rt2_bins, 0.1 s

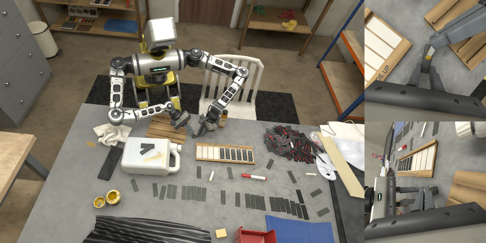R 415 124 755, 58 57 -58, 12 -77 -63, 1. L 413 188 722, 5 -34 -94, -99 -14 0, 23. Base. Camera 1090 -158 1848, -56 18 -81, 25 97 4

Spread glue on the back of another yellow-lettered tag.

0 128 123 128 128 128 128 254 128 128 128 128 128 128 255 128 128 128
